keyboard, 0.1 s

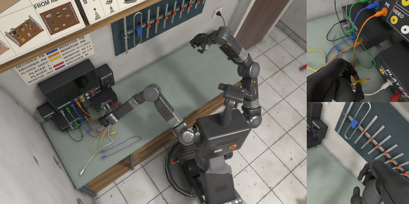R 323 1075 889, 0 100 0, -71 0 70, 8, tips 18 31 106, 18 64 108, 7 43 74, -10 40 66, -22 39 60. L -235 1544 648, 15 78 61, 82 -44 36, 1, tips 18 -35 106, 19 -56 108, 7 -45 63, -10 -43 56, -22 -42 51. Base. Camera 1604, 6 89 45, 100 -6 0

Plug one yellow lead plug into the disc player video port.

L> a2 f7 w10 q3 l1 x1
